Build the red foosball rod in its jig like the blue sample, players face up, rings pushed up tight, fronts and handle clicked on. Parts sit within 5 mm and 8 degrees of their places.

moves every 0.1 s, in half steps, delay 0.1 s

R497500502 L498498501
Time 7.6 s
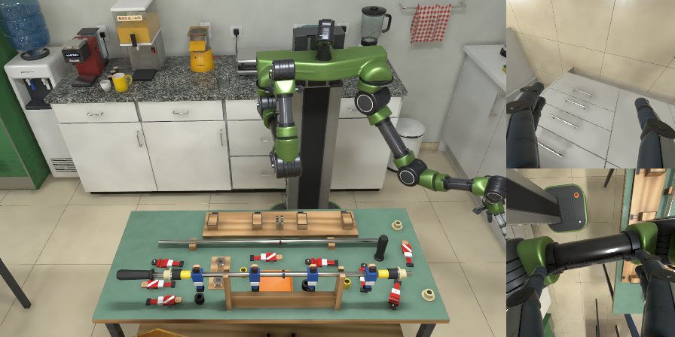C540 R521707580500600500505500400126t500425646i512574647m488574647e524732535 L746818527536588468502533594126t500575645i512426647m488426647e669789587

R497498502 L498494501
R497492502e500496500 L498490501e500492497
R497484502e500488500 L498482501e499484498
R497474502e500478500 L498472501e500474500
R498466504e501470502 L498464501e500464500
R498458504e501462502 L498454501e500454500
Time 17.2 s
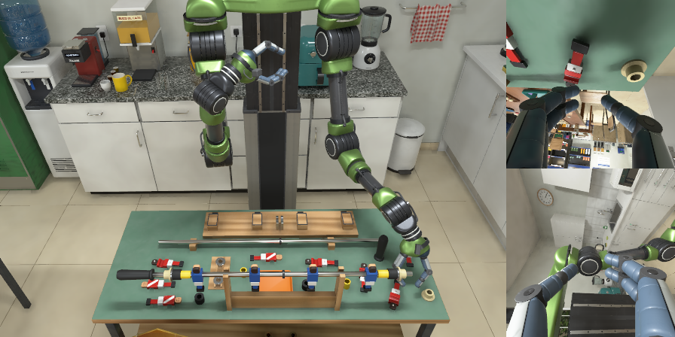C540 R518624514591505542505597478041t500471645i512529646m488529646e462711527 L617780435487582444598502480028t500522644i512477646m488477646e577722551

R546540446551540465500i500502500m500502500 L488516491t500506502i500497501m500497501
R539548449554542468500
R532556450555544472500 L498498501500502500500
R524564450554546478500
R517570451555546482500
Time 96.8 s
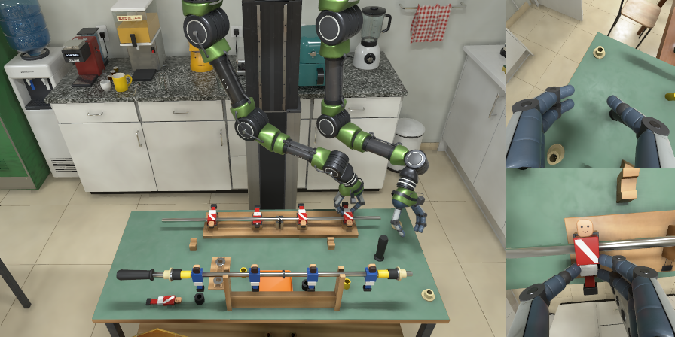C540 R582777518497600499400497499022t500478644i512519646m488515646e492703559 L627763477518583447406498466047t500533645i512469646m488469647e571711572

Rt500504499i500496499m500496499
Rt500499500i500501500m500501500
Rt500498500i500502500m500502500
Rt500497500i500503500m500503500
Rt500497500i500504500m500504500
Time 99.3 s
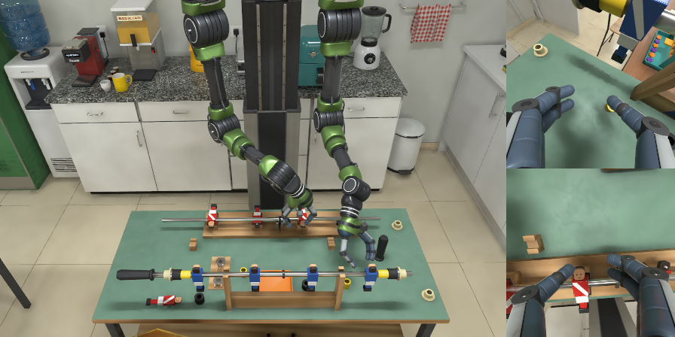C540 R530771495497600499400497499047t500468645i512531646m488531646e465710566 L579773452531573439411500455047t500533645i512469646m488469647e567711578

R418520467 L436570480495494497500
R447512481 L464548487496496498500
hold
hold
hold
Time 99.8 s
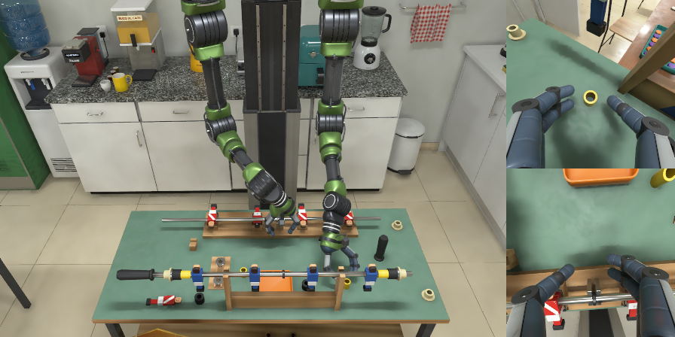C540 R517774490497600499400497500047t500468645i512531646m488531646e462711567 L569784448535571438413500451047t500533645i512469646m488469647e567711571

hold
hold
R498500501 L500514497
L502530493
L505538491501500502500
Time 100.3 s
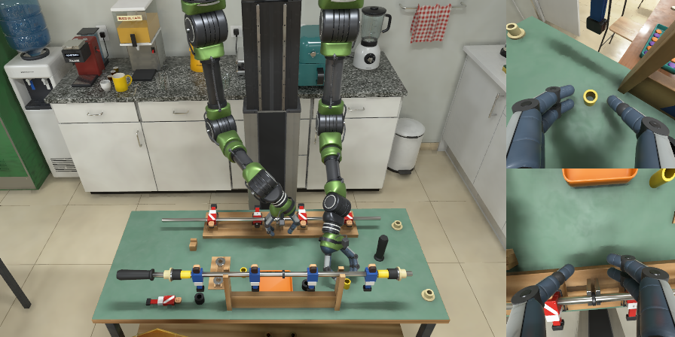C540 R517774490497600499400497499047t500468645i512531646m488531646e462711567 L569785448534571438413500451047t500533645i512469646m488469647e567711571

L505538491
L503526495
hold
hold
L500500503
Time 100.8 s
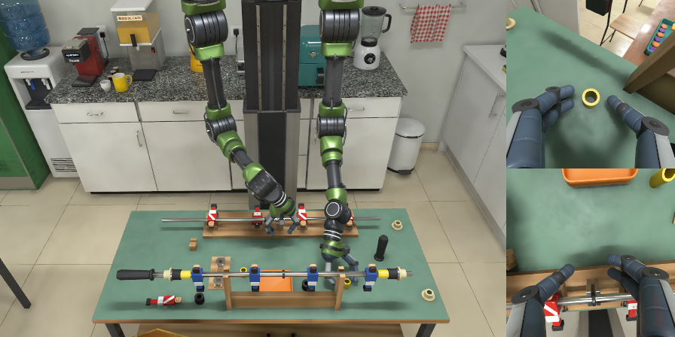C540 R517774490497600499400497500047t500468645i512531646m488531646e462711567 L570791446534571439413500451047t500533645i512469646m488469646e567711565

hold
Lm500499500
Lt500495500i500504500m500505500
hold
Lt500495500i500504500
Lt500495500i500504500m500505500
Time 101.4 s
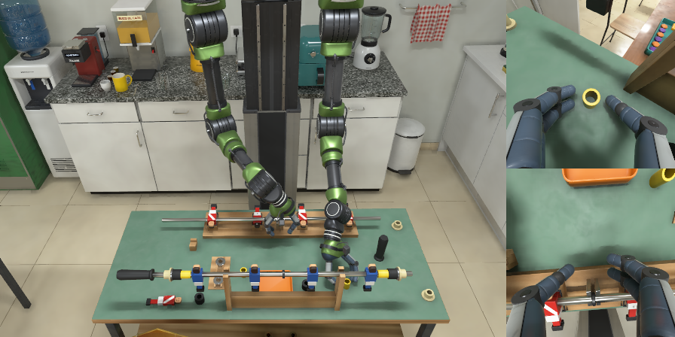C540 R517774490497600499400497500047t500468645i512531646m488531646e462711567 L570791446534571439413500451042t500529645i512471646m488470647e567711565

Lt500495500i500504500m500505500
Lt500495500i500504500m500505500
Lt500495500i500504500m500505500
Lt500495500i500504500m500505500
Lt500495500i500504501m500505500
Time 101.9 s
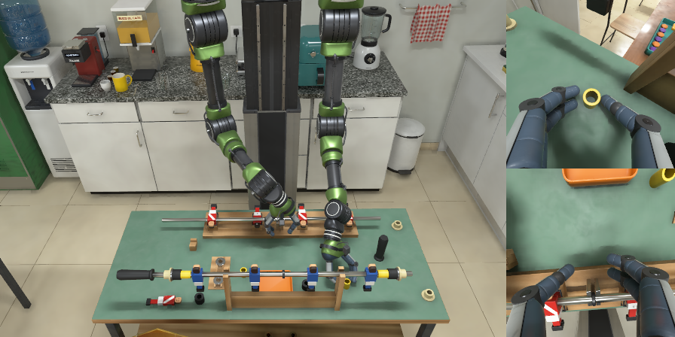C540 R517774490497600499400497500047t500468645i512531646m488531646e462711567 L570791446534571439413500451030t500522645i512477646m488474647e567711565

Lt500495500i500504501m500505500
Lt500495500i500504500m500506500
Lt500495500i500506500m500506500
R491500495494498499500 Lt500501500i500501500m500506500
R476502486485496497500 Lm500506499
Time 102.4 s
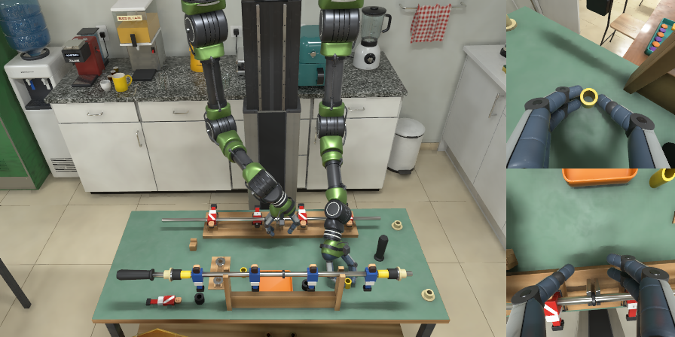C540 R517774490497600499400497500047t500468645i512531646m488531646e462711567 L570791446534571439413500451019t500516646i512480647m488479647e567711565

R452506472468490495500 L498492504i500501499m500506499
R428508457453486492500 L497480505m500506499
R408510448444482491500 L500464516504496512500t500496499i500503499m500501500
R397508441443482492500 L504454535513492536500t500492498i500506499m500502499
R393510439444484493500 L517452558526486559500i500505499
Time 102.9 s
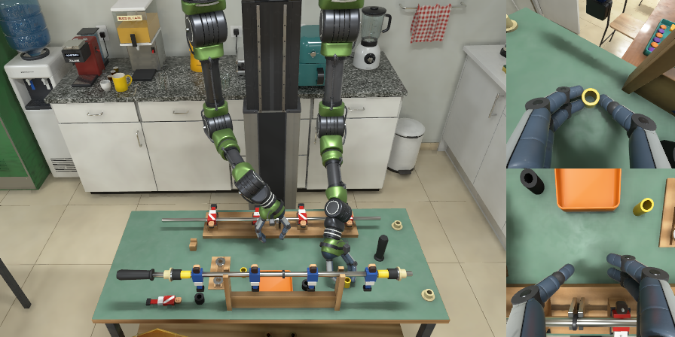C540 R507776482502597476400500493047t500468645i512531646m488531646e458711575 L570789447533572439413499451019t500518646i512481647m488483647e567711567

R396514436445484492500 L533456578535482574500t500493497i500506498m500505498
R405522437447484494500 L550458593541480577500t500493497i500507498m500506498
R416530439448484492500 L563458603543480578500t500492497i500508497m500507498
R436536448455488495500 L576460606544478572500
R459536461466492496500 L586460606545478567500t500491496i500509497m500508497
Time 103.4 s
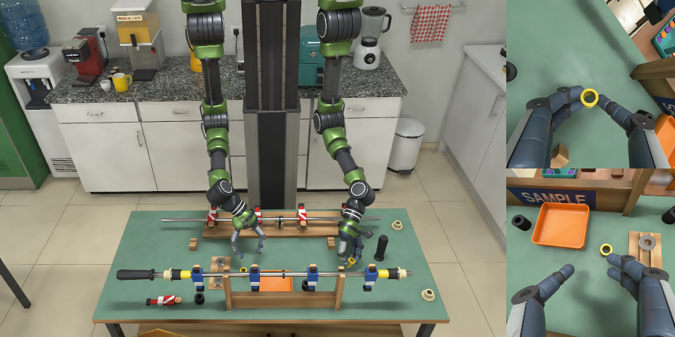C540 R487779468513581443402502480047t500468645i512531646m488531646e457711580 L576781463499592461427472438017t500516645i512482647m488483647e567711576

R479530476479494499500 L595462601544478559500t500490496i500509497
L602466598545476554500
L607472594545474551500
L611482593546472548500
L615490591547470547500
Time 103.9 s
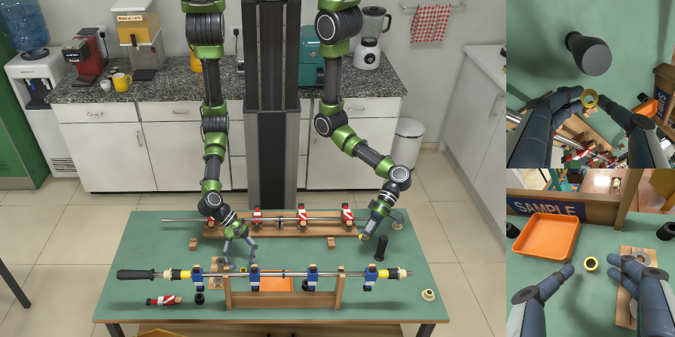C540 R481785463517571432403500475047t500468645i512531646m488531646e457711576 L594774484462592486453468418016t500516645i512482647m488483646e570711572

R498498501 L616502587549466546500
L614516583551462549500
L610532581552456550500
L587542572545460544500
L551546559531472529500
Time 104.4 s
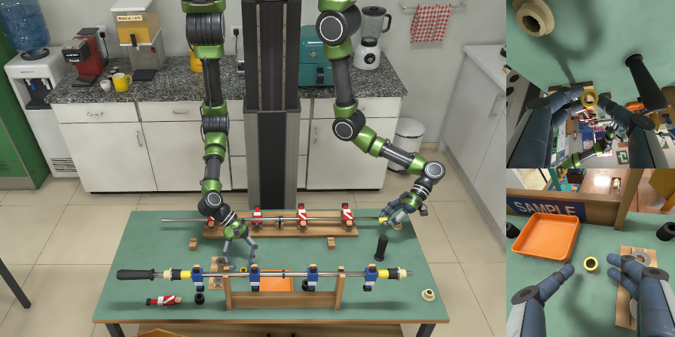C540 R481784462517571432403500475047t500468645i512531646m488531646e457711576 L616775502434575501485487402016t500516645i512482647m488484646e587708563

L521538540517486515500
L503522523
Lt500492497m500506498
Lt500494498i500507497m500505498
R498500501 L498500501500500497500
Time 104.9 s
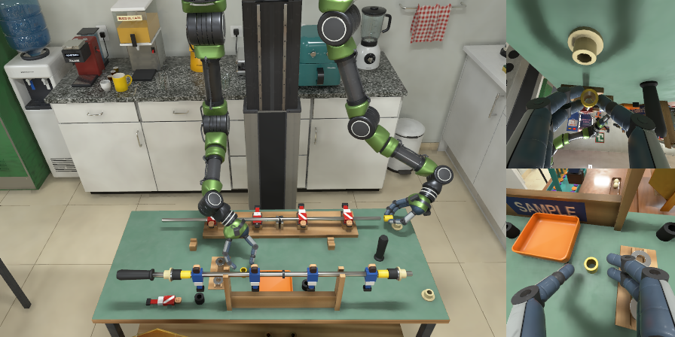C540 R481784462517571432403500475047t500468645i512531646m488531646e457711576 L623781510424565501498500400016t500516645i512482647m488484646e597705561

Li500507498
hold
L497498502500500500500
L490498500499502506500
L480496498499504508500
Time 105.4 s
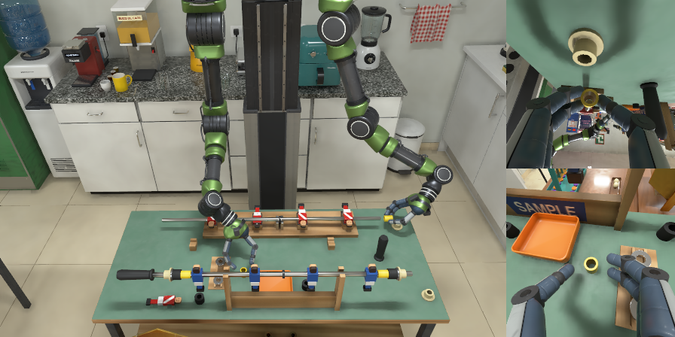C540 R482785462517571432403500476047t500468645i512531646m488531646e457711576 L623782510424565502498500400016t500516645i512482646m488483646e597706561

L478496497499502508500
L474498500
L466498502
L457498503
L447498504
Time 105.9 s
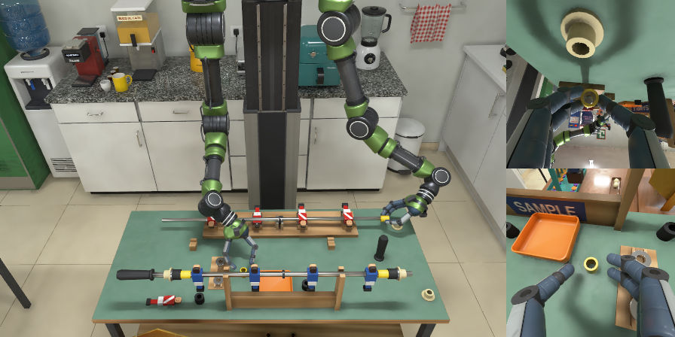C540 R482785462517571432403500476047t500468645i512531646m488531646e457711576 L618781509422562502497500400016t500516645i512482646m488483646e595706561

L444498503
L458498502
hold
hold
hold
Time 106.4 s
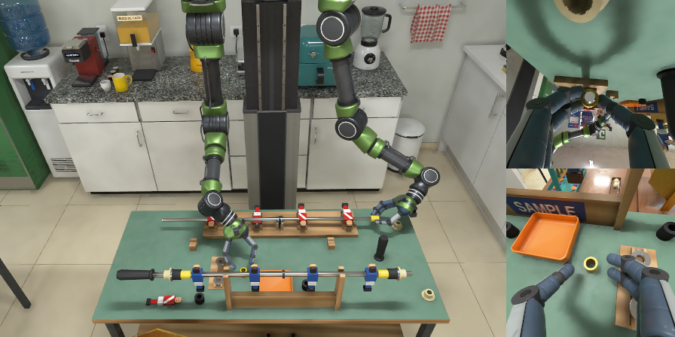C540 R481785462517571432403500476047t500468645i512531646m488531646e457711576 L610781509422562502497500400016t500516645i512482647m488483646e587709564

hold
R502514496 Lt500497499i500504499m500502500
R503528490499500498500 Lt500500499i500501500m500501500
R503536485 Lt500502500i500498500m500499500
R502536486 L498500501t500502500i500497500m500497500
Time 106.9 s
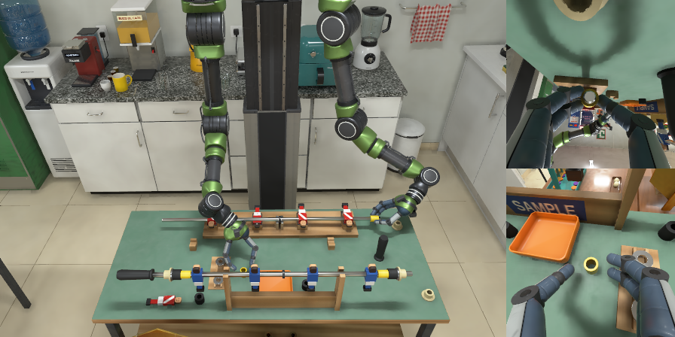C540 R482786462517571432403500476047t500468645i512531646m488531646e457711574 L609781509421562502497500400018t500517645i512482647m488483646e586709565

R500524490 Lt500503500i500496500m500496500
R500514497 Lt500508500i500492500m500491500
Lt500509500i500494500
hold
hold
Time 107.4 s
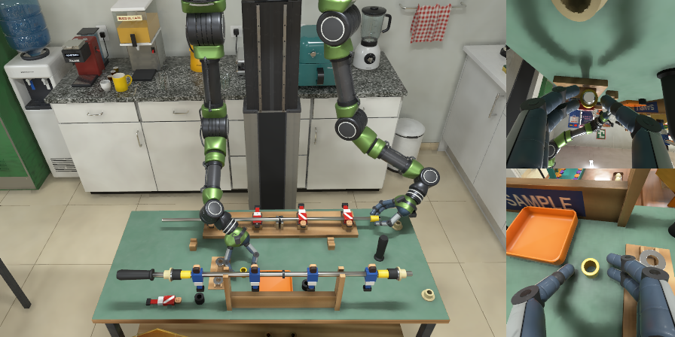C540 R482791459518571431403500476047t500468645i512531646m488532646e457711569 L609781509421562502497500400033t500525645i512475647m488475647e587709564

hold
Rt500504500i500496500m500496500
hold
Rt500504500i500496500m500496500
Rt500504500i500496500m500496500
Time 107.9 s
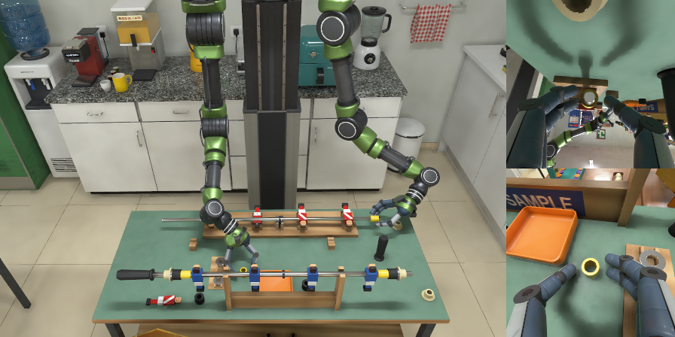C540 R482791459517571431403500476041t500471645i512528646m488529646e457711569 L609781509421562502497500400038t500528645i512474647m488473647e587709564

Rt500504500i500496500m500496500
Rt500504500i500496500m500496500
Rt500504500i500496500m500496500
Rt500504500i500496500m500496500
Rt500504500i500496500m500496500
